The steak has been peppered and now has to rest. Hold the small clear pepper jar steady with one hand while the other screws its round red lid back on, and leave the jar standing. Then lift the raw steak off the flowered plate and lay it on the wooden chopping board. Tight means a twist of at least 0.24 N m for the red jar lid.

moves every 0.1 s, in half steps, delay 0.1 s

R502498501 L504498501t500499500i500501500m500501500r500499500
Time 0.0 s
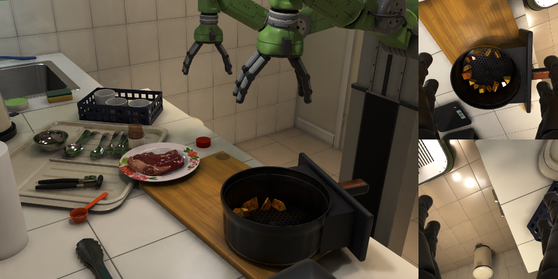C526 R498603601496600493402495482126t518426647i518574647m482574647r482426647e570571620 L534578471493600505599506514126t518574647i518426647m482426647r482574647e599541509

R496496501501488503500t500506500i500494500m500494500r500506500 L498504514t500494500i500506500m500506500r500494500
R484490499502468507500t500512500i500489500m500489500r500511500 L489512534500502500500t500488500i500512500m500512500r500488500
R470484496503448509500t500511500i500489500m500489500r500511500e475494494 L477520558498504499500t500489500i500511500m500511500r500489500
R457478496504430514500t500509499i500490499m500490499r500510499e465492493 L469526576498506499500t500491500i500511500m500511500r500489500e492514518
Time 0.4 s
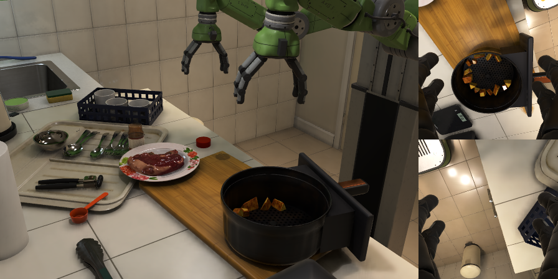C526 R495602600494600494406492467113t518435647i518565647m482565647r482435647e569570620 L532580475493600505599506513113t518565647i518436647m482436647r482565647e598542511

R449474496508418515500t500506500i500489500m500489500r500511500 L464532589499506497500t500494500i500511500m500511500r500489500
R447472495509412518500t500505500i500489500m500489500r500511500e461488491 L462532595498506499500t500495500i500511500m500511500r500489500e490510524
R447472493511410518500t500505500i500495500m500495500r500505500 L462536597498506499500t500495500i500511500m500511500r500489500
R447470493513410519500t500507500i500496500m500496500r500504500 L462536597498508499500t500493500i500504500m500504500r500496500
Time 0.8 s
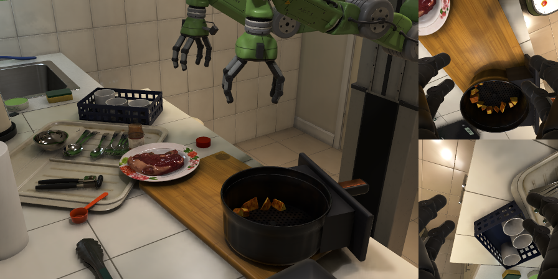C526 R483597599487599493444487418092t518444647i518552647m482552647r482448647e562567618 L524587494495600504600505509091t518556647i518449647m482449647r482551647e596546519

R447470493515410520500t500499500i500495500m500495500r500505500 L462534595498508499500t500492500i500504500m500504500r500496500
R447472493517410518500t500509501i500479499m500479499r500521499 L462534595499506497500t500492500i500504500m500504500r500496500
R446472493519410519500t500502500i500499500m500499500r500501500 L462534595499506497500t500499500i500507500m500507500r500493500
R446472493521410520500t500508500i500495500m500495500r500505500 L462534595500506500500t500490499i500522497m500522497r500478497
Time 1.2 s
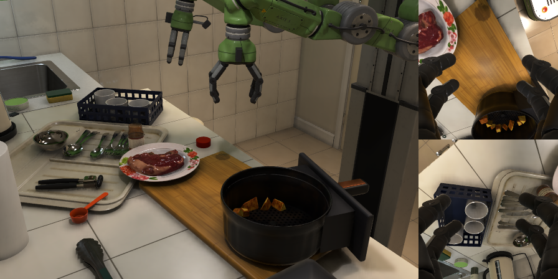C526 R471591598479598493510495401073t518451647i518540647m482540647r482460647e554563617 L515595515497600502600502504076t518547647i518455647m482455647r482545647e591551528

R447472493521412520500t500499499i500510500m500510500r500490500 L462536595500508500500t500498500i500501500m500501500r500499500
R448470491523412520500 L462534597500508500500t500494500i500504500m500504500r500496500
R447470493527412519500 L462534595497506501500t500502500i500490501m500490501r500510501
R447472493529414520500 L462534595497506501500i500493500m500493500r500507500
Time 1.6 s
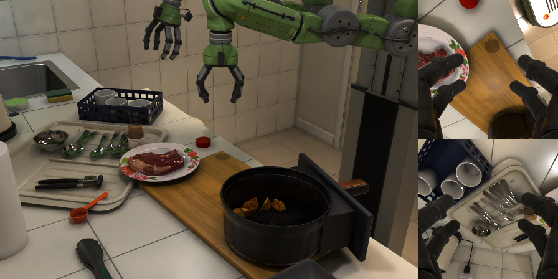C526 R458585596471595493569515429080t518451646i518548647m482548647r482452647e547557615 L506603536499600501600501498062t518541647i518463647m482463647r482537647e584555537

R450472492527416519500 L463532593500506500500
R450472492528418518500 L465530587500506500500
R458476493526430517500 L469526574499506502500
R468482494520446515500 L477520558501506503500
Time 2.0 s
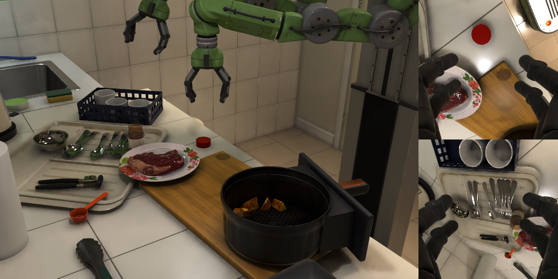C526 R446580595464593492593535486082t518451646i518549647m482549647r482451647e540551614 L498610556501600499600499494071t518544647i518456647m482456647r482544647e575555547

R482488496513466511500 L488512536
hold
R505494497501498503500
R507496498
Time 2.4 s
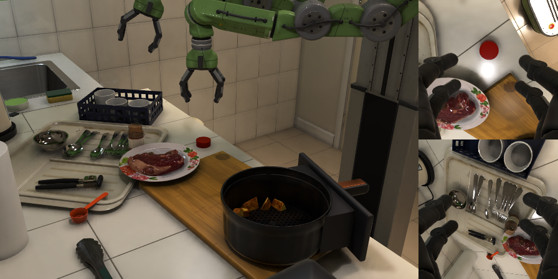C526 R442578595460591492591540509082t518451646i518549647m482549647r482451647e538549614 L495613563500600500600500492071t518544647i518456647m482456647r482544647e572553552

R504498499 L504498499500500500500
hold
hold
R504498501
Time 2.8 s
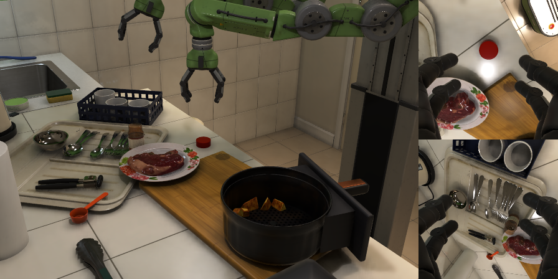C526 R442578595460591492591541509082t518451646i518549647m482549647r482451647e538549614 L495613563500600500600500492071t518544647i518456647m482456647r482544647e572553552

hold
hold
hold
R504502499 L505502497
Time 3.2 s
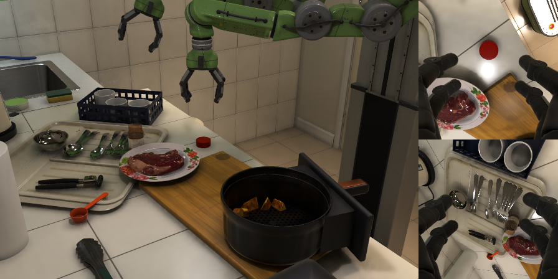C526 R442578595460591492591541509082t518451646i518549647m482549647r482451647e538549614 L495613563500600500600500492071t518544647i518456647m482456647r482544647e572554552

R504516499e496516499 L504516499e496520499
R504534499e496536499 L503534499e496540499
R504548499e494550498 L503548499e496550499
R503550499e496552499 L503550499e496548499
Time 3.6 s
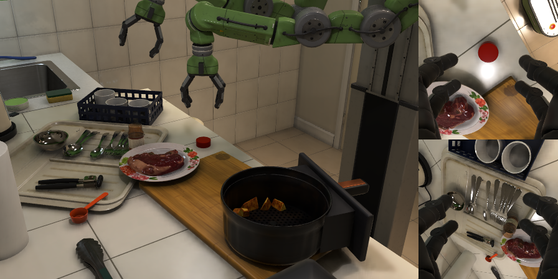C526 R443583595460591492591541509082t518451646i518549647m482549647r482451647e538553614 L495618563500600500600500492071t518544647i518456647m482456647r482544647e572558552

R503552499e496550499 L504552499e498548499
R504544499e496546499 L504544499e498544499
R506532500e494536498 L504530499e498534499
R504514499 L504514499
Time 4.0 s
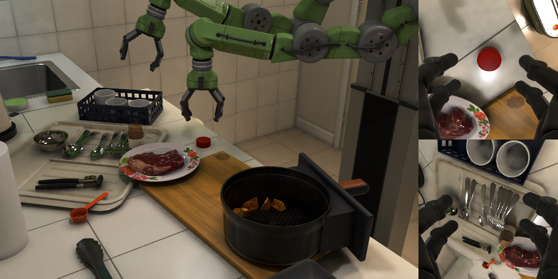C526 R442594595460591492591541509082t518451646i518549647m482549647r482451647e538564614 L495629563500600500600500492071t518544647i518456647m482456647r482544647e572569552

hold
hold
hold
hold
R504500499506486502500 L506510496t500495500i500505500m500505500r500495500
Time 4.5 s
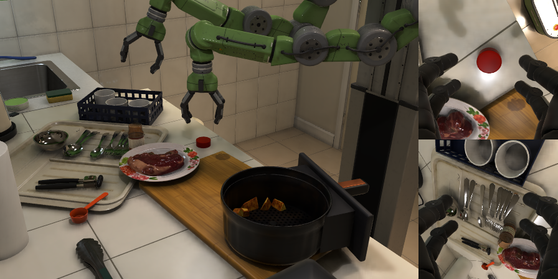C526 R443595595460591492591541509082t518451646i518549647m482549647r482451647e538567614 L495630563500600500600500492071t518544647i518456647m482456647r482544647e572571552

R503502497512472502500 L505524491
R503504497518460504500 L507538485t500495500i500505500m500505500r500495500
R504504495522450505500 L506544483t500495500i500505500m500505500r500495500
R504506493525440506500 L507546485t500495500i500505500m500505500r500495500
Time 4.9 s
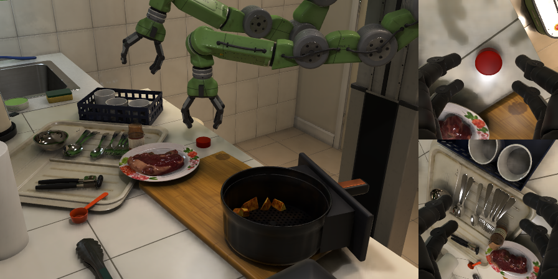C526 R442596594460591492587540529082t518451646i518549647m482549647r482451647e539566614 L495635561500600500600500492062t518539647i518461647m482461647r482539647e572574551

R504506493528434505500 L505542491t500495500i500505500m500505500r500495500
R504506495529434507500 L504538495t500495500i500505500m500505500r500495500
R504506495529434507500e501504498 L503532499t500495500i500505500m500505500r500495500
R504508493530432506500 L504524499t500495500i500505500m500505500r500495500
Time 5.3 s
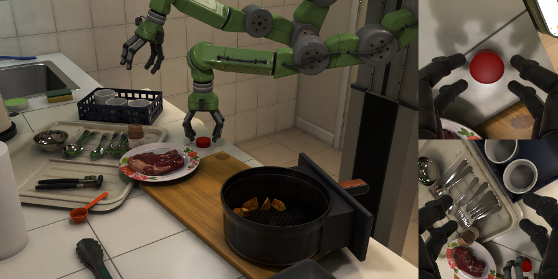C526 R442598593460591491561533572082t518451646i518549647m482549647r482451647e539566613 L495645559500600500600500492050t518533647i518466647m482466647r482534647e572577550

R504504493529434507500 L504516499t500495500i500505500m500505500r500495500
R504504495525438506500 L504506499t500495500i500505500m500505500r500495500
R506506496523444506500e494506498 Lt500495500i500505500m500505500r500495500e498498499
R503504497520454504500 Lt500495500i500505500m500505500r500495500
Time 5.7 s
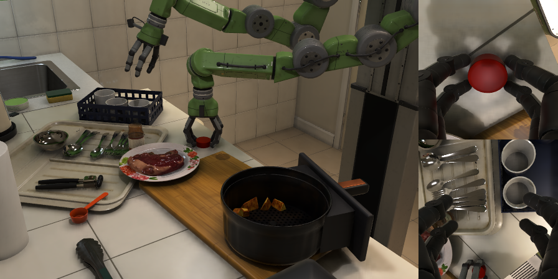C526 R443600592461591491517517597082t518451646i518549647m482549647r482451647e540566613 L495649559500600500600500492038t518526647i518472647m482472647r482528647e572580550

R503504497514466502500e494510498 Lt500495500i500505500m500505500r500495500e496494499
R503500499508482502500 Lt500499500i500505500m500502500r500495500
R503500499 Li500501500m500499500r500495500
Lt500493498i500508498m500509498r500492498
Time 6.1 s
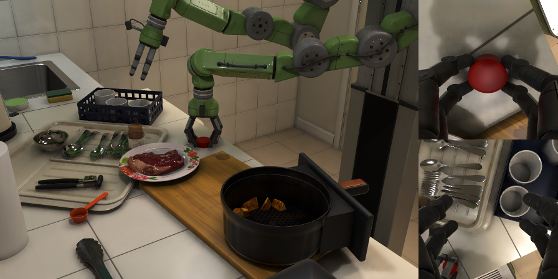C526 R443601591461592491491506599082t518451646i518549647m482549647r482451647e540568613 L495649559500600500600500492031t518523647i518476647m482475647r482523647e572579550

Lt500482493i500523491m500525491r500477491
Lt500473488i500537482m500538482r500465482
Lt500472486i500539479m500540479r500463480
R504496499 Li500538480m500538480
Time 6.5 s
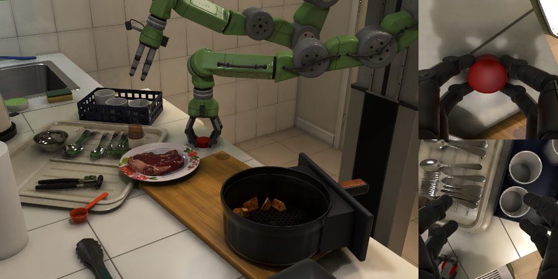C526 R443601591460591491491506599082t518451646i518549647m482549647r482451647e540568613 L495649559500600500600500492026t519520646i518478646m482478646r482520646e572579550

L509498499
Lt499474487
hold
R504498499
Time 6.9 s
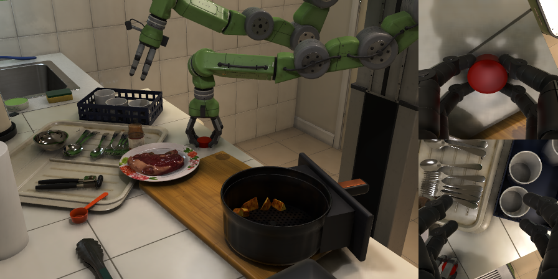C526 R443600591460591491491506599082t518451646i518549647m482549647r482451647e540568613 L496649559500600500600500492025t520519646i518478646m482478646r482520646e573580550

hold
L503490499
L503476499
L508462494499498502500
L518454485501492504500
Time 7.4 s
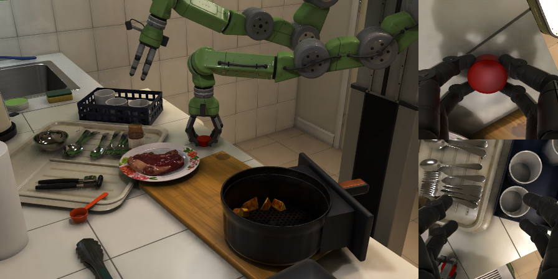C526 R443601591460591491491506599082t518451646i518549647m482549647r482451647e540568613 L496647559500600500600500492025t520519646i518478646m482478646r482520646e573579550

L527450469500486506500
L538450449499478510500
R506500489500498500500 L548454436500470513500
R507510473502494501500 L558458426501466515500
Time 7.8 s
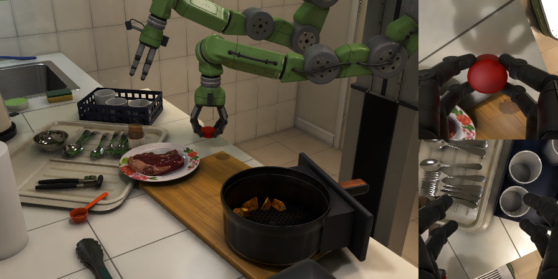C526 R443600591461591491491506599082t518451646i518549647m482549647r482451647e540568613 L500637552494600499600506502025t520519646i518478646m482478646r482520646e581584546

R509520454503490499500 L560460419501464517500
R512528437503488499500 L561462417501462517500
R514534425504484499500 L560464421503462516500
R515538416504482499500 L557466424503464516500
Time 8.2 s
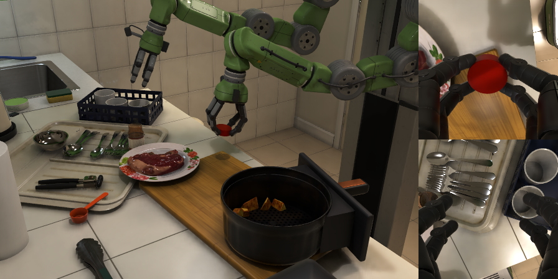C526 R444605582462592490485504599082t518451646i518549647m482549647r482451647e539569609 L512628536481598498594519528025t520519646i518478646m482478646r482520646e597593540

R514540412503482499500 L549470434504470514500
R514540412503482499500 L540474448503476511500
R515540415503482499500 L529482463502484507500e527500490
R514538418502482501500 L514492482501492503500
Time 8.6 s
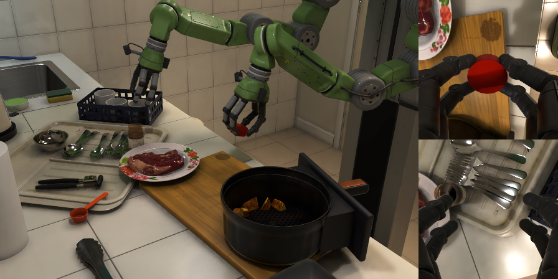C526 R447614563465593488472501596082t518451646i518549647m482549647r482451647e538570601 L522621522470595495583528548025t520519646i518478646m482478646r482520646e608598535

R513532428502484501500e490512465 Le501494498
R510526444500488500500e492514472 Lt498474488i501538480m501538480r501464481
R507516465500492500500e494508481 Li501538480m501538480r501464481e496498499
R505506485 Li501538480m501538480r501464481
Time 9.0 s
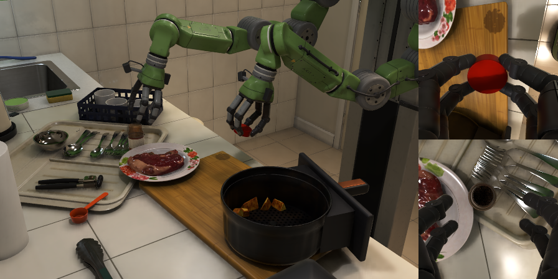C526 R449621548467594486461500592082t518451646i518549647m482549647r482451647e537572594 L523621520469595495581529551025t520519646i518478646m482478646r482520646e610598535

Li501538480m501538480r501464480
Li501538480m501538480r501464480
Li501538480m501538480r501464481
Li502538480m502538480r502464481
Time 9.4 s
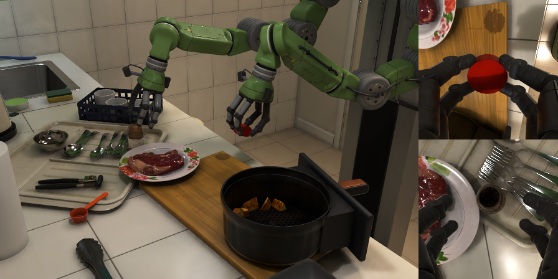C526 R449622546467593486460500592082t518451646i518549647m482549647r482451647e537572593 L523620520469595495581529551025t519519646i518478646m482478646r482520645e610597535

Li502538480m502538480r502464481
L500500500i502538480m502538480r502464481
R501498503 Li502538480m502538480r502464481
Li502538480m502538480r502464481
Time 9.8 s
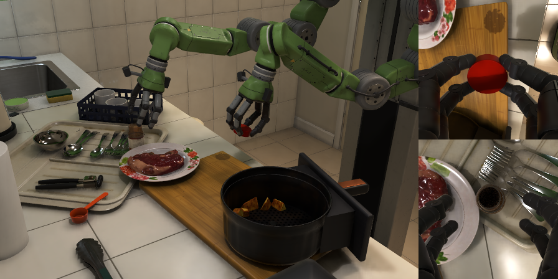C526 R449622546467593486460500592082t518451646i518549647m482549647r482451647e537572593 L523621520470595495581529551025t519519646i518478646m482478646r482520646e609597535

Li502538480m502538480r502464481
Li502538480m502538480r502464481
R503500499t500504500i500498500m500498500r500502500 Li502538480m502538480r502464481
R498510499t500507500i500495500m500495500r500505500 Li502538480m502538480r502464481
R494522498 Li502538480m502538480r502464481
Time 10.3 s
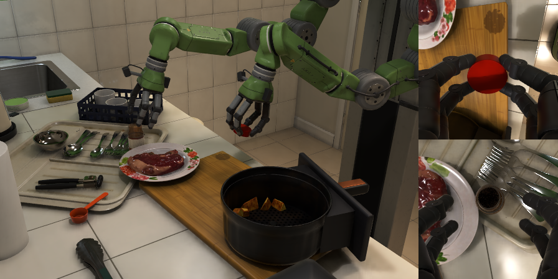C526 R449622546467593486460500592081t518452646i518549647m482549647r482451647e536572593 L523621520469595495581529551025t519519646i518478646m482478646r482520646e609597535

R492534499i500495500m500495500r500505500 Li502538480m502538480r502464481
R490542499t500504500i500495500m500495500r500505500 Li502538480m502538480r502464481
R494542500t500504500i500495500m500495500r500505500 Li502538480m502538480r502464481
R498538499t500505500i500495500m500495500r500505500 Li502538480m502538480r502464481
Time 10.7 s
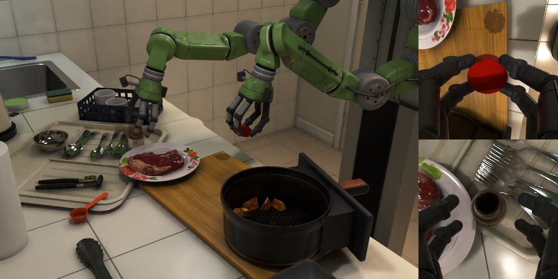C526 R446631545468594486460500592067t518459646i518542647m482542647r482458647e534574592 L523621520469595495581529551025t519519646i518478646m482478646r482520646e609597535

R502530501t500505500i500495500m500495500r500505500 Li502538480m502538480r502464481
R504520501t500505500i500495500m500495500r500505500 Li502538480m502538480r502464481
R504510501t500505500i500495500m500495500r500505500 Li502538480m502538480r502464481
Rt500505500i500495500m500495500r500505500 Li502538480m502538480r502464481
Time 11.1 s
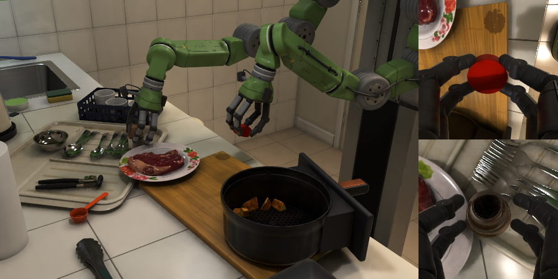C526 R446637545467593486460500592055t518465646i518536647m482536647r482464647e534577592 L523621520469595495581529551025t519519646i518478646m482478646r482520646e609597535

Rt500505500i500495500m500495500r500505500 Li502538480m502538480r502464481
Rt500505500i500495500m500495500r500505500 Li502538480m502538480r502464481
Rt500505500i500495500m500495500r500505500 Li502538480m502538480r502464481
Rt500505500i500495500m500495500r500505500 Li502538480m502538480r502464481
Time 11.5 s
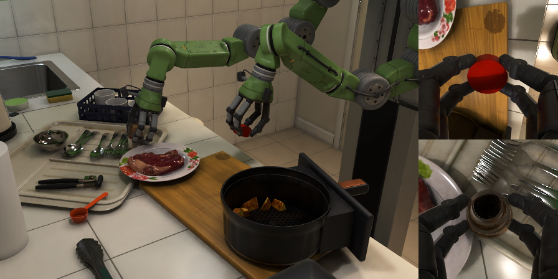C526 R446637545467593486460500592043t518472646i518531647m482531647r482469647e534577592 L523621520469595495581529551025t519519646i518478646m482478646r482520646e609597535

Rt500505500i500495500m500495500r500505500 Li502538480m502538480r502464481
Rt500499500i500499500m500495500r500505500 Li502538480m502538480r502464481
Rm500495500r500505500 Li502538480m502538480r502464481
Rm500495500r500505500 Li502538480m502538480r502464481
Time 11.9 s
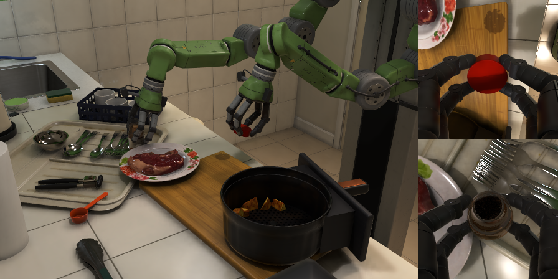C526 R446637545467593486460500592040t518473647i518529647m482525647r482475647e534577592 L523621520469595495581529551025t519519646i518478646m482478646r482520646e609597535

Rm500499500r500505500 Li502538480m502538480r502464481
Rt500504499i500494498m500495498r500505498 Li502538480m502538480r502464481
Rt500509498i500487497m500487496r500512496 Li502538480m502538480r502464481
R502484501t500514496i500480494m500480493r500518493 Li502538480m502538480r502464481
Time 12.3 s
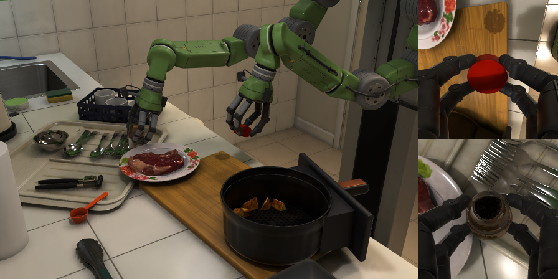C526 R446637545467593486460500592038t518473646i518527646m482523646r482479647e534577592 L523621520469595495581529551025t519519646i518478646m482478646r482520646e609597535

R501466503t500510497i500485496m500487496r500513496 Li502538480m502538480r502464481
R503450505m500490497 Li502538480m502538480r502464481
R506440506r500511496 Li502538480m502538480r502464481
R522444509t499511497i500485496m500489496r500512496 Li502538480m502538480r503464481
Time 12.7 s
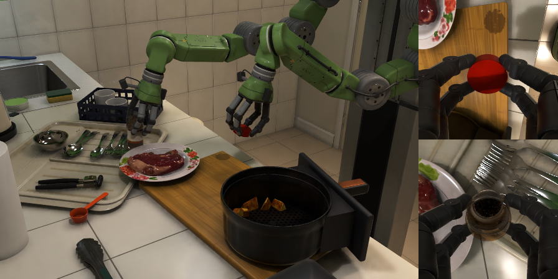C526 R446630546467593486460500592036t519474646i518526646m482520646r482480646e534575592 L523621520469595495581529551025t519519646i518478646m482478646r482520646e609597535

R542456514501502498500t499512496i500483495m500487495r500514495 Li503538480m503538480r503464481
R569476521t500513496i500481494m500485494r500516494 Li503538480m503538480r503464481
R591490524501504496500t500514496i500480494m500484494r500517494 Li503538480m503538480r503464481
R607502527 Li503538480m503538480r503464481
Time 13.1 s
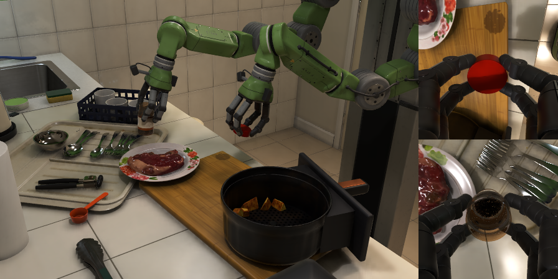C526 R457622549468594486461500592036t519474646i518526646m482520646r482480646e541576595 L523621520470595495581529551025t519519646i518478646m482478646r482520646e609597535

R613506529504504495500 Li503538480m503538480r503464481
R615510529504506495500 Li503538480m503538480r503464481
R611510526 Li503538480m503538480r503464481
R599518524502504494500 Li503538480m503538480r503464481
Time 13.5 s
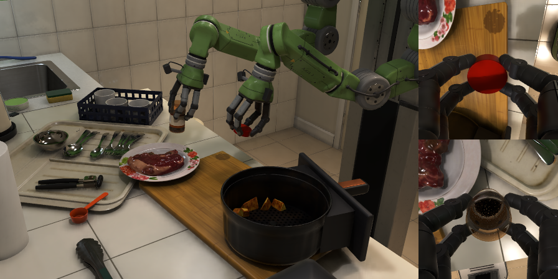C526 R480623555469594488464500593036t519475646i518526646m482520646r482481646e560584603 L523621520470595495581529551025t519519646i518478646m482478646r482520646e609597535

R582526521 Li503538480m503538480r503464481
R556540514503502497500 Li503538480m503538480r503464481
R533550509503502497500 Li503538480m503538480r503464481
R516548503t499512496i500483495m500487495r500513495 Li503538480m503538480r503464481
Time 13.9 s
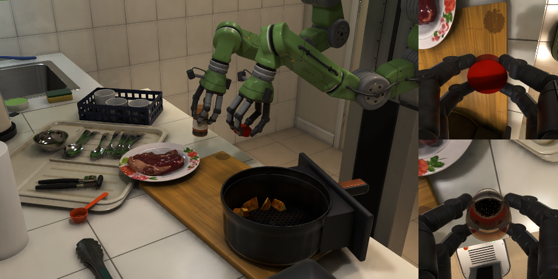C526 R494628559470595489466500594036t519475646i518526646m482520646r482481646e573589610 L523621520469595495581529551025t519519646i518478646m482478646r482520646e609597535

R506542500t499509497i500486496m500490497r500510497 Li503538480m503538480r503464481
R504528501 Lt498474488i503538480m503538480r503464481
R504516501 Li503538480m503538480r503464481
Li503538480m503538480r503464481
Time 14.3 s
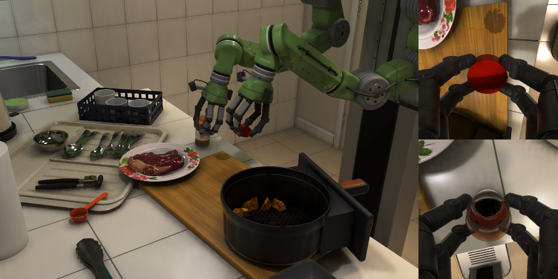C526 R496638559471595490466500594036t519474646i518526646m482520646r482481646e575593611 L523621520470595495581529551025t519519646i518478646m482478646r482520646e609597535

Rt499511497i501485496r501511496 Li503538480m503538480r503464481
Rt499512496i501483495m501487496r501513495 Li503538480m503538480r503464481
Rt499514496i501481494m501485495r501515494 Li503538480m503538480r503464481
R502502501i501479493m501484494r501516494 Li503538480m503538480r503464481
